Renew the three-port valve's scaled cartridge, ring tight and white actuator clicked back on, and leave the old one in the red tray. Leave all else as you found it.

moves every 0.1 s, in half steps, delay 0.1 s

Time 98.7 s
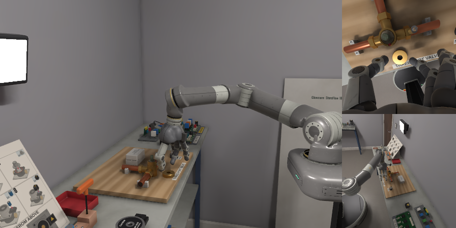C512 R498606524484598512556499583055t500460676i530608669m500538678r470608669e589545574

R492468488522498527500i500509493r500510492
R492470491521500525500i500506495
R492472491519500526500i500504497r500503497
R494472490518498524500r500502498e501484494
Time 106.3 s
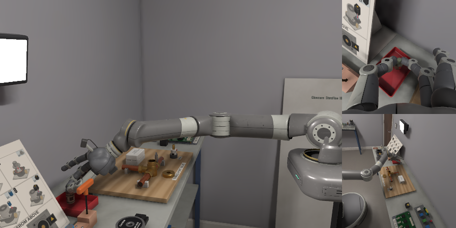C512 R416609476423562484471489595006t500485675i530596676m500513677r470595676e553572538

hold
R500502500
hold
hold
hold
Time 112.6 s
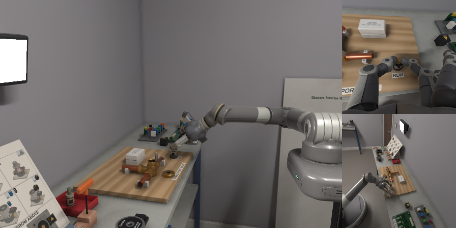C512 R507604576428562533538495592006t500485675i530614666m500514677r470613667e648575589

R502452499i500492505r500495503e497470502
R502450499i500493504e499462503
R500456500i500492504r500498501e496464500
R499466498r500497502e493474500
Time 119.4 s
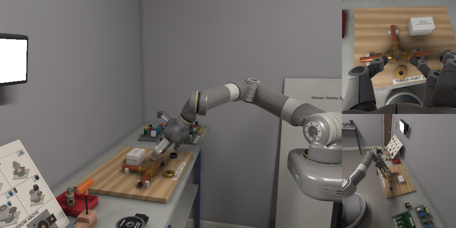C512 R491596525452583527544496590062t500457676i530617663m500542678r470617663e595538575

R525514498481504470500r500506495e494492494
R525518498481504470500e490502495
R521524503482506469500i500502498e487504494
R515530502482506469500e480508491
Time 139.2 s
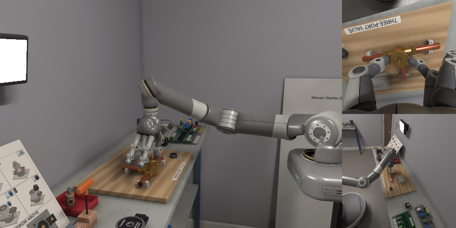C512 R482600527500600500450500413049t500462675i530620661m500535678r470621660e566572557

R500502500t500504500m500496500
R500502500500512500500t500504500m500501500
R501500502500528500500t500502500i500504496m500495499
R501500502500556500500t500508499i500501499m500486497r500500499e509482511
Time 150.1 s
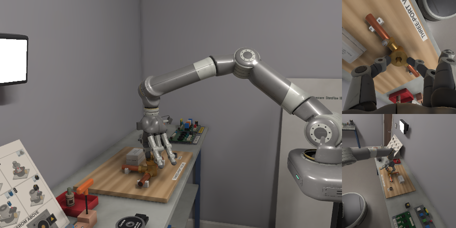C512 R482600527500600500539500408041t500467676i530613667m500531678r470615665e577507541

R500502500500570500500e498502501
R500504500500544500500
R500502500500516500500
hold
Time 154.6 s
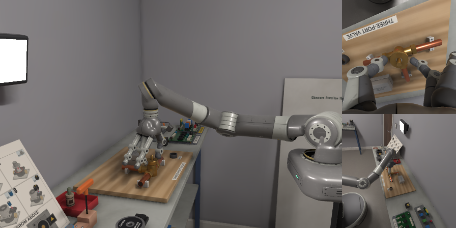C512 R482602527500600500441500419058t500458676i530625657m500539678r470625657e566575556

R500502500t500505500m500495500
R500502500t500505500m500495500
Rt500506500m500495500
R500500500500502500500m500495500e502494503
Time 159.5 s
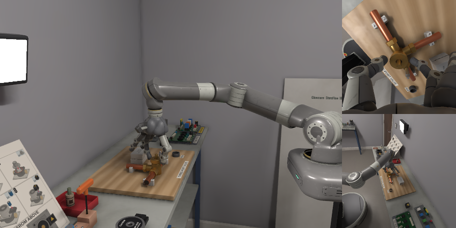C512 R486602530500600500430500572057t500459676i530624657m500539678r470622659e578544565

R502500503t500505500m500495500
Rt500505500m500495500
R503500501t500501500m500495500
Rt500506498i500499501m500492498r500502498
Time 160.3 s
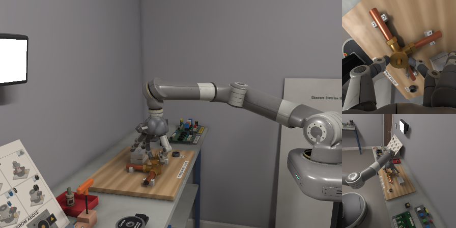C512 R486603531500600500430500572045t500465675i530621660m500533678r470620661e578544566

R500500500500522500500i500492506r500492506
R501498502500524500500i500492506r500492505
R501498502500516500500i500492505r500494504
Ri500492505r500495503
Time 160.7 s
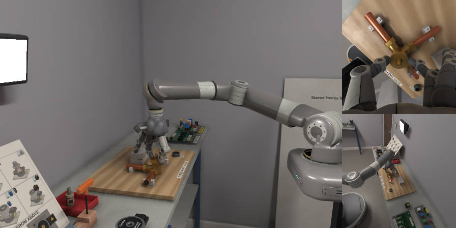C512 R486603531500600500441500581044t500465675i530612667m500532678r470610669e578541565

R500500500500504500500i500493504r500494503
Ri500492504r500495503
hold
Ri500494503r500496502
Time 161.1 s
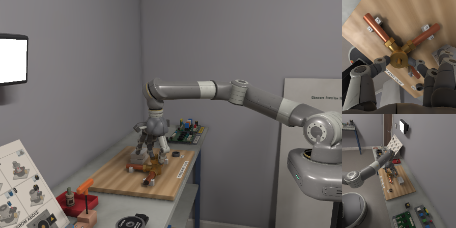C512 R486603531500600500443500582044t500465675i530603672m500532678r470603673e579541565

R500498500500504500500i500494503r500497501
R500498500500510500500
R500500500500518500500r500498501
R500498500500524500500r500496502
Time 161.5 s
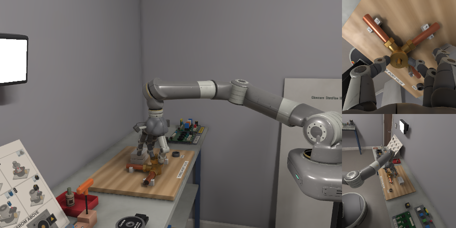C512 R486603531500600500446500584043t500466675i530596676m500532678r470599674e579540565

R500498500500528500500e501492497
R500500500500522500500
hold
hold
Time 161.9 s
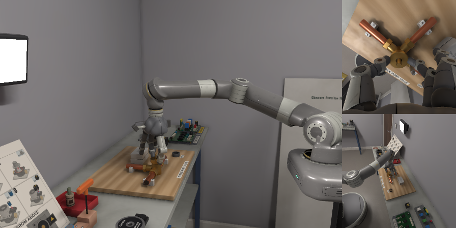C512 R486602531500600500456500590043t500466675i530595676m500532678r470596676e579539565

R500500500500502500500t500523493m500465487
R500500500500500500500t500508498m500487497
R500500500499500498500t500499500m500501500
R500496500t500498500m500502500
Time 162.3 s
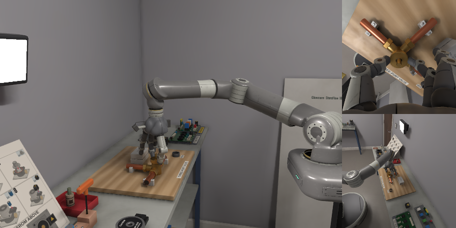C512 R486602531500600500454500589045t500465675i530595676m500533678r470596676e579539565

R500480500498506504500t500497500m500503500
R501460502496508509500t500496500m500503500
R500442507495514515500t500488500i500514492m500512500r500514492
R494438513492518521500t500480500i500517491m500519500r500520488e538482523
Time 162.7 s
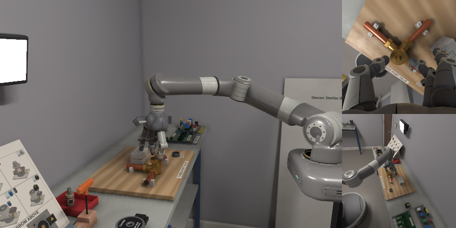C512 R486596531495600498458500591051t500462675i530595676m500536678r470596676e581537566

R487460527492520524500t500474500i500517490m500525500r500521487e545506533
R480486543491522527500t500474500i500516489m500528500r500516489e545522538
R474502552492522529500t500479500i500513490r500511491e544536539
R472504553495522529500t500486500i500511491r500507494e542542537
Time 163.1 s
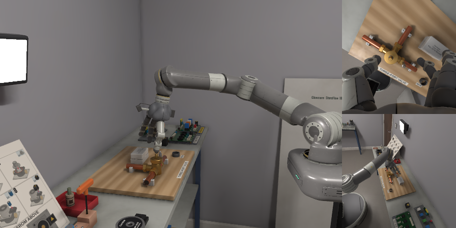C512 R482589538476597495473498596106t500436676i530616664m500565679r470619662e590537572

R474506552495522529500
R474508552497520528500
R474508552498520530500r500501499
R471508552500522531500r500501499
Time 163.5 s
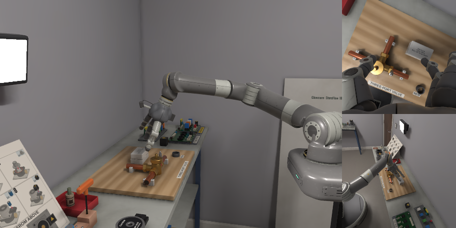C512 R475590550455589497489497599122t500426676i530624657m500572678r470624658e599545579

R473508550502522532500e534544521
R473510550503522531500e531550518
R474516549503522531500
R476524544505522530500
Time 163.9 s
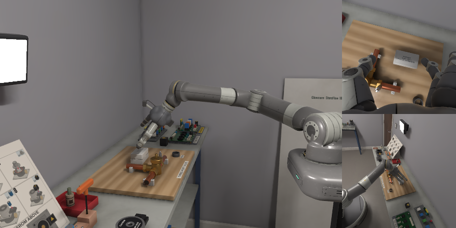C512 R468592563434575509509496599123t500426676i530624657m500572678r470624657e607556584

R483538532505520527500
R488550519505516523500
R494546509506512517500e511564502
R498536501505508511500
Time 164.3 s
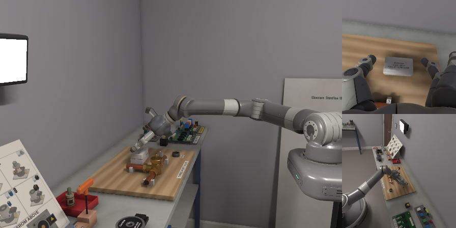C512 R465601569425562521522495597123t500426676i530624657m500572678r470624657e610568586

R501522497502504506500
hold
R500504500
hold
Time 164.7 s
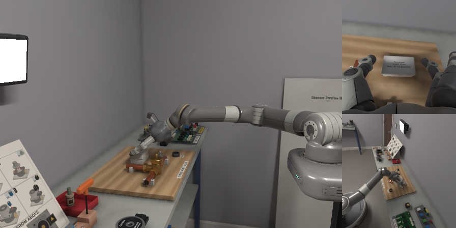C512 R465604569423560522524495597123t500426676i530624657m500572678r470624657e611572585

R500500500
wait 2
R504494500
R507490500500498500500
R508498502
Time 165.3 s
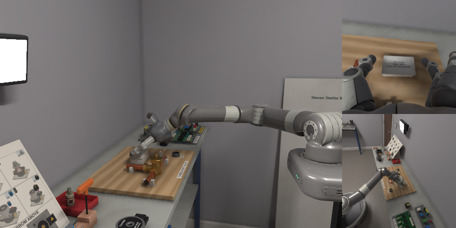C512 R466603569423560522524495597123t500426676i530624657m500572678r470624657e612571586

R506508501500498500500
R503508501
R503504501
hold
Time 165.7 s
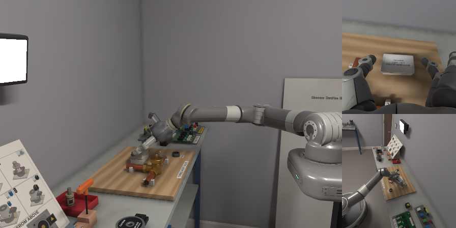C512 R467604569423560521523495597123t500426676i530624657m500572678r470624657e613572586

hold
hold
R500508500t500509500m500492500
R500518500t500512500m500488500
R500524500m500488500e502518499
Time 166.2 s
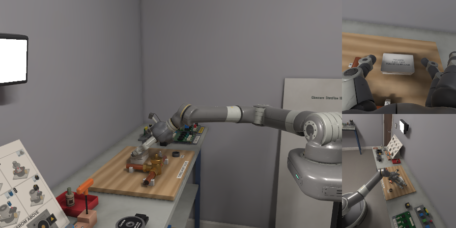C512 R467605569423560521523495597121t500427676i530624657m500571678r470624657e613572586

R500522500t500508500m500488500e504520500
R502518499m500488500e502514499
R502514499t500505500m500489500e502510499
R500510500t500506500m500501500e502510499
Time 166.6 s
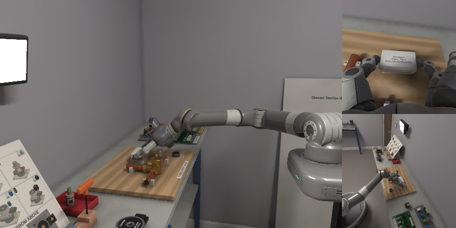C512 R467610569423560521523495597095t500437676i530624657m500555678r470624657e614576586

R499510498t500502500i500499501m500491500r500499501
Rt500514500i500494505m500472496r500494505
Rt500526498i500493506m500453489r500493506
Rt500530498i500492506m500451488r500492506
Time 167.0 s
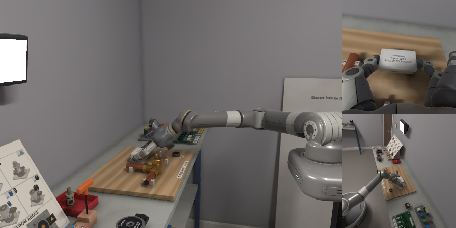C512 R467610569423560521523495597092t500438676i530623658m500554678r470623658e614577586

Rt500536495i500492506m500449486r500492506
Ri500492506m500449486r500492506
Ri500492505r500492505
Rt500534496i500492505r500492505
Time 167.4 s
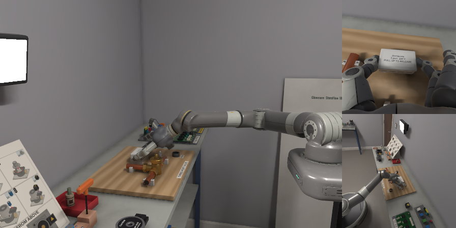C512 R467611569423560521523495597090t500439676i530612667m500553677r470613666e614577586

R500502500i500492505r500492505
R500490500i500492505r500492505
R500472500i500492505r500492505
R502446496i500492504r500492504e497468502
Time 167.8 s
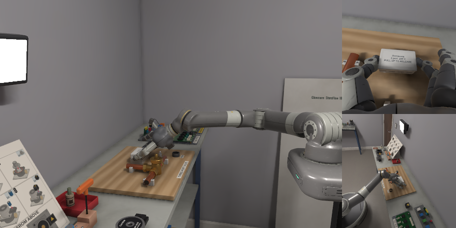C512 R467610569423560521523495597090t500439676i530604672m500553678r470604672e614576586

R507428489e497458502
R510426482e497450502
R513432475i500497501r500497501e500452504
R512446478e503464501
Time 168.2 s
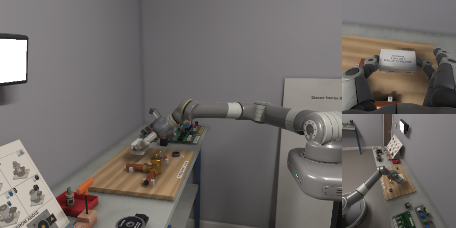C512 R468597567423560521523495597090t500439676i530596676m500553678r470597675e613567586

R508464486
R505484492
R502492496
hold
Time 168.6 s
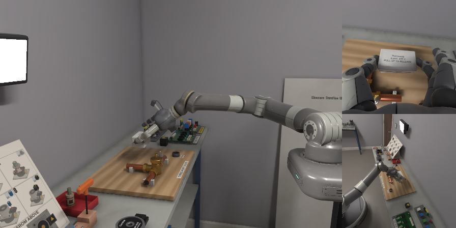C512 R470588563423560521523495597090t500439676i530594676m500552678r470595676e613561586

hold
hold
R511496484
R524492466
R539488447e514486503
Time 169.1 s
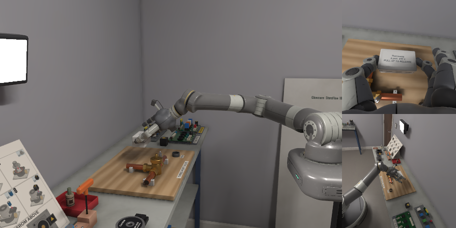C512 R471588562423560521523495597090t500439676i530594676m500552678r470595676e614560587

R550486433500502500500e510478501
R557482421e506468498
R556484417e502462496
R548498429500502500500e498472497
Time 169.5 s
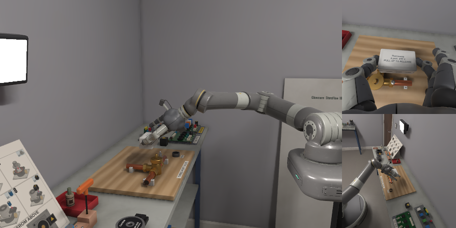C512 R483585545423560522524495597090t500439676i530594676m500552678r470595676e617554587

R538514448e495484496
R520522471e493500497
R507524489e494510499
R500524500e498516501
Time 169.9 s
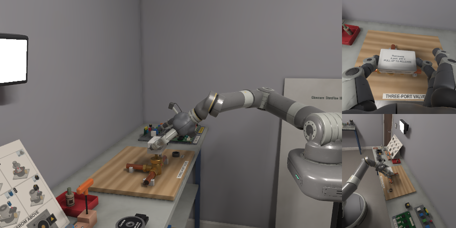C512 R490588536423560523525495597090t500439676i530594676m500552678r470595676e616553586

R500520500e497514499
R502516499e501512502
R500514500e500508500
R500508500e496506498
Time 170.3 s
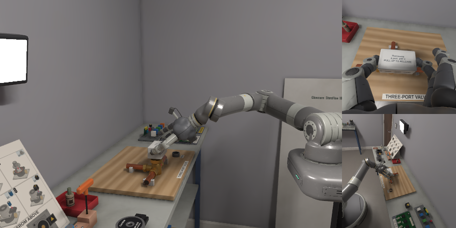C512 R490592536423560523525495597090t500439676i530594676m500552678r470595676e616555587

R500502500
R499500498
hold
hold
R500504500
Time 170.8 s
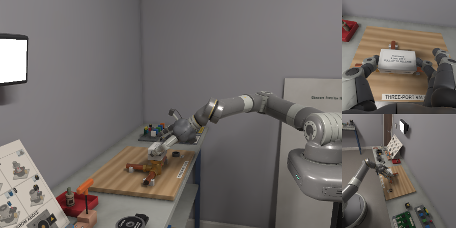C512 R490593536423560523525495597090t500439676i530594676m500552677r470595676e616556587

R498508501
R496514500
R496522500
R496528500
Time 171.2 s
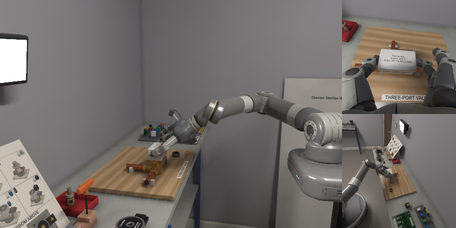C512 R490594536423559523524495597090t500439676i530594676m500553677r470595676e616557587

R494532502e496520500
R492534503e492522498
R492532503498500494500
R494526502
